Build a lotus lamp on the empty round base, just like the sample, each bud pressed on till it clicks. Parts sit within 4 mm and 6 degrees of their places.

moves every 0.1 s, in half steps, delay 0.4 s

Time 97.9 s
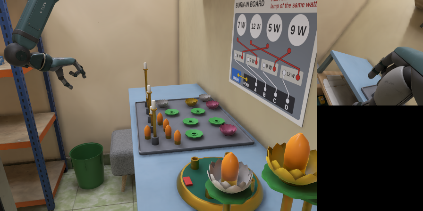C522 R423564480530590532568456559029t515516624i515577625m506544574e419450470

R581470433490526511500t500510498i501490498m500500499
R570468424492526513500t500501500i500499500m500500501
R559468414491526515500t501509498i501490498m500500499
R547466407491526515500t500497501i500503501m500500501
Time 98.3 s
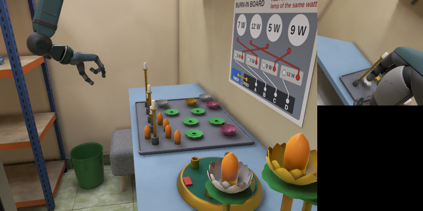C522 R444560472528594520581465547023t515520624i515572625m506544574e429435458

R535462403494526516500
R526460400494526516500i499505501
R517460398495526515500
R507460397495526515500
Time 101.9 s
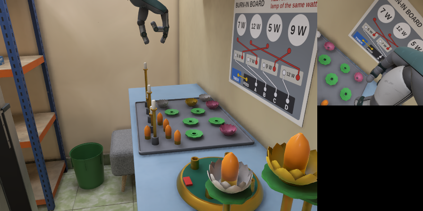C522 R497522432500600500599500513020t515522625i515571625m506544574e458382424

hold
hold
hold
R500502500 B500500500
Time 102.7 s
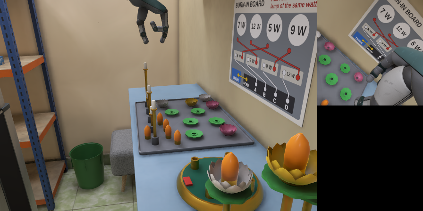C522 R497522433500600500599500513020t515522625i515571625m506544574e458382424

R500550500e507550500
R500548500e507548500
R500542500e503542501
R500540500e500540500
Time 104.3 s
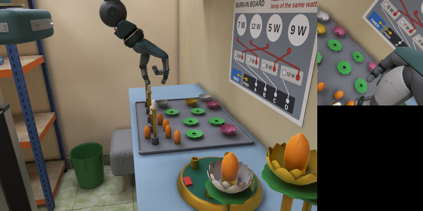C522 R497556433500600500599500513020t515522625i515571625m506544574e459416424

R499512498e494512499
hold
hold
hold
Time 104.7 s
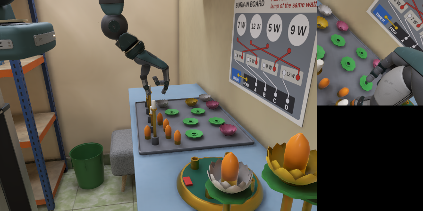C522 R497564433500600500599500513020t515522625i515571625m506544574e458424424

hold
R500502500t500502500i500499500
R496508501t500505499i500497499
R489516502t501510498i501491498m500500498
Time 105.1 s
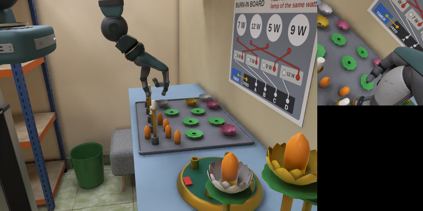C522 R497564433500600500599500513020t515522625i515571625m506544574e458424424

R485522503t500504499i500497499m500500499
R487526502t501507499i501494499m500500498
R491520501t499495501i499504501m500500501
R497512499
hold
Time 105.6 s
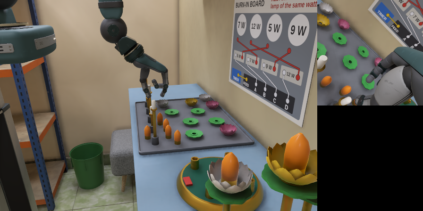C522 R495567433500600500599500513010t516529623i516565624m506544573e460427424

R500502500m500500501
hold
hold
R500514500t500505500i500497500
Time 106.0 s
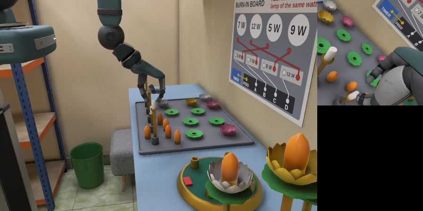C522 R494570433500600500599500513015t515525624i515568625m506543574e463429425

R499526498
R500534500t500505500i500496500
R500536500t500504500i500496500
R500528500t500504500
R500520500i500496500
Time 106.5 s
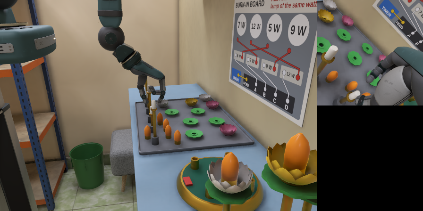C522 R494573433500600500599500513012t515528624i515567625m506543574e465432425

R500510500t500504500i500496500
Rt500504500i500496500
Rt500504500i500496500
Rt500499500i500496500
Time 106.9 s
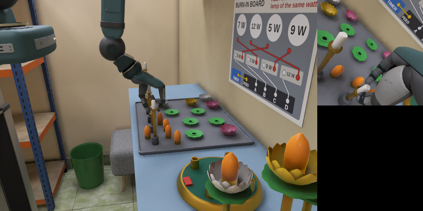C522 R494579433500600500599500513006t515532624i515564625m506543574e469439426

Ri500496500
Rt500503499i500499499
Rt501508498i501497499m500500499
Rt501513497i501494498m500500497
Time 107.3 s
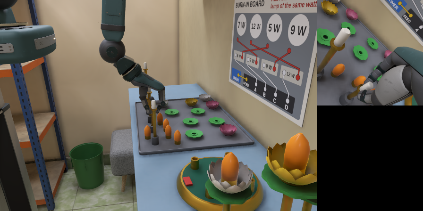C522 R494580433500600500599500513002t515534625i516559625m506543574e469439426

Rt501512496i501491497
Rt501511497i501491497m500500497
R500496500m500500497
R500476500m500500497
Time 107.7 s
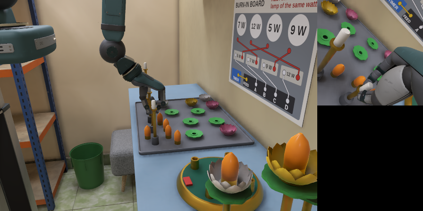C522 R494580433500600500599500513001t515535624i516558625m506544574e469439426

R502454499m500500497
R512448492500502500500
R523452480500506500500m500500497
R537456454500514500500
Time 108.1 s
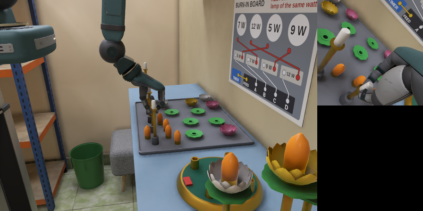C522 R494579433500600500599500513000t515536624i516558625m506544570e468437425

R549458428500520500500
R548466409500524500500i501490497m500500497
R543476401500526500500
R540484396500526500500
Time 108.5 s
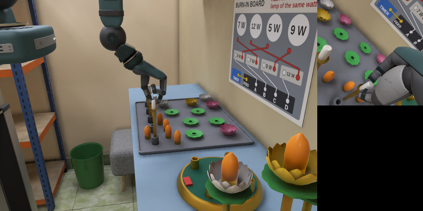C522 R499567428500600500600500508000t515536624i516558625m507544567e461427421

R537490392498524501500m500501498
R535494389498524501500
R532498388499524498500
R531500389499522498500
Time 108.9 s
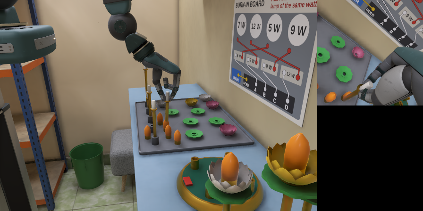C522 R509561408500600501599500489000t515536624i516557625m507544564e457423409

R529502391497520499500
R528506389498520501500
R527508387500520500500
R525510391499518498500
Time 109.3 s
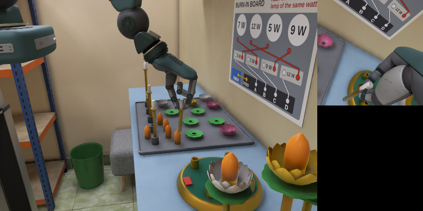C522 R517560385500600501596500471000t515536624i516557625m507545563e457426398

R523514397497516499500
R518518414497512499500
R512520437499510498500
R506514465
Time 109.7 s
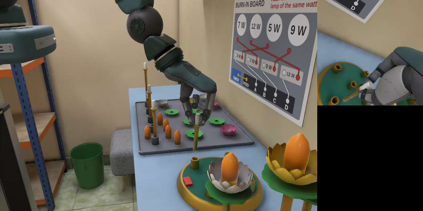C522 R523562365500600501591501459000t515536624i516557625m507545563e458431387

R502510489
hold
hold
hold
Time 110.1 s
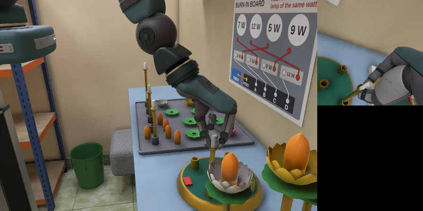C522 R527566348500600500587500451000t515536624i516557625m507545563e460437381

R497502499
R496506498
R496510498
R498510497
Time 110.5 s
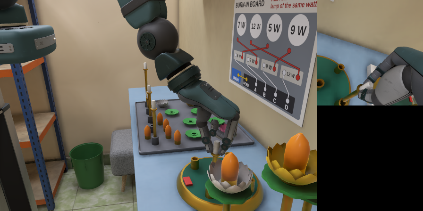C522 R527566348500600500587499451000t515536624i516557625m507545563e460438381

R499510498
R499510498500500500500
R500510500
R498512501
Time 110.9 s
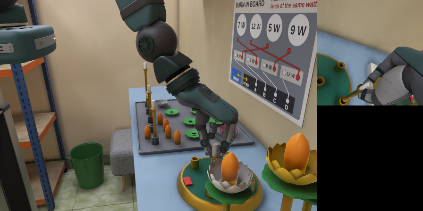C522 R526568347500600500587500451000t515536624i516557625m507545563e461439380

R498512501
R498510501
R497510502
R496512501
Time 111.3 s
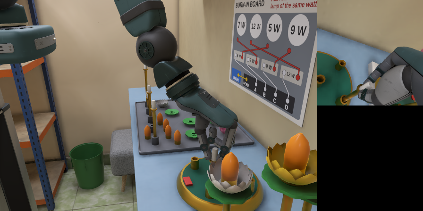C522 R526571347500600500587500451000t515536624i516557625m507545563e462441379

R496512501
R498510501
R498510501
R498510501
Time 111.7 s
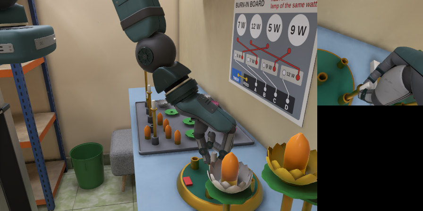C522 R525573347500600500587500451000t515536624i516557625m507545563e462443379

hold
R500502500
R500500500
hold
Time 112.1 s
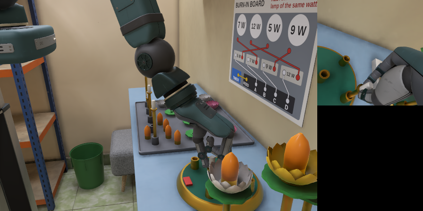C522 R525575348500600499587499451000t515536624i516557625m507545563e463444378

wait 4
Rt501506498i501495498
R500498500t500501500i500499500
R500496500t500498500i500502500
R500494500t500496500i499504500
R500482500t500491500i499509500m500500502
R499470503t500479499i499521499m500499505
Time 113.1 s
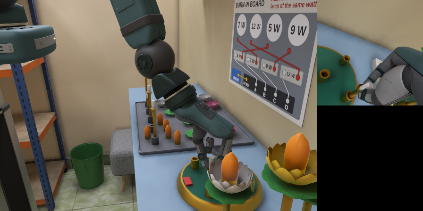C522 R525575348500600500587500451001t515535624i516558625m507545562e463444378

R500474522500498500500t500470500i499530500m500497506
R503486546500492500500i500524500m500499507
R505498573500486500500m500500506
R506504594500484500500m500501505
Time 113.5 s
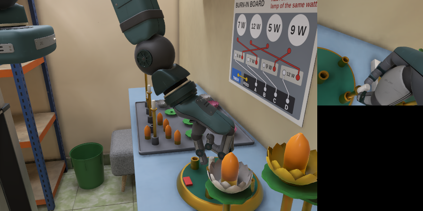C522 R525572348500600500587500451015t515526625i515568626m507545564e462441379

R506510601501482502500
R507516605501480502500
R506518608500478500500
R506520608500478500500
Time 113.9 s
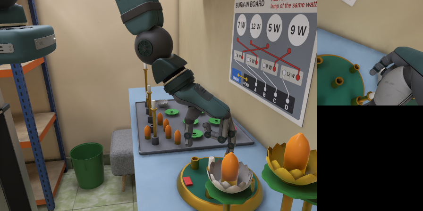C522 R526571365500600500592499461051t515502624i515591626m507543573e463438386

R506522608502480499500
R508524607502480499500
R507530605501478502500
R505534604501478502500
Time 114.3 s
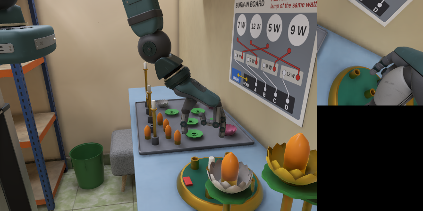C522 R526574385500600500597500475051t515501624i515591626m507544574e468439397

R506540601500480500500
R505546592502482499500
R503550567500486500500
R502546539500492500500
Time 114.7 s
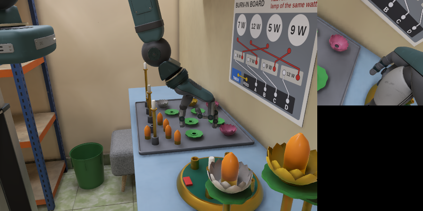C522 R527581407499600500600501491051t515501624i515591626m507544574e472444409

R499530520m500500501
R498514508
hold
R501502502
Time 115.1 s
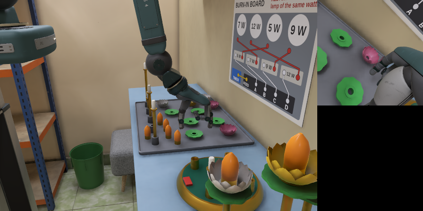C522 R528592422499600500600501501051t515501624i515591626m507544574e477453417

hold
R500500500
Rt500504500i500496500
R500506500
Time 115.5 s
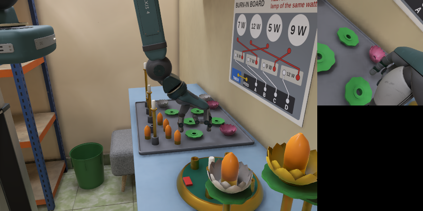C522 R528593422499600501600501501051t515501624i515591626m507544574e478455417

R500512500t500504500i500496500
R500514500t500504500i500496500
R500514500t500504500i500496500
R498514501t500504500i500496500
R498510501t500504500i500496500
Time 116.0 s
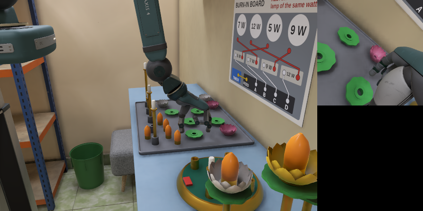C522 R528595422499600501600501501045t515505624i515587626m507544574e478456417

R500504500t500504500i500496500
R500504500500500500500t500504500i500495500
Rt500504500
hold
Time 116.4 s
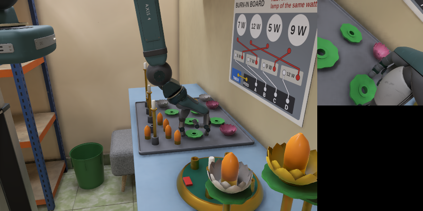C522 R528597423500600501600500501039t515510624i515583626m507544574e479458418

Rt500504500i500495500
hold
Rt501504500i501495500
Rt501502500i501497500m500500499
Rt501505500i501495500m500500497
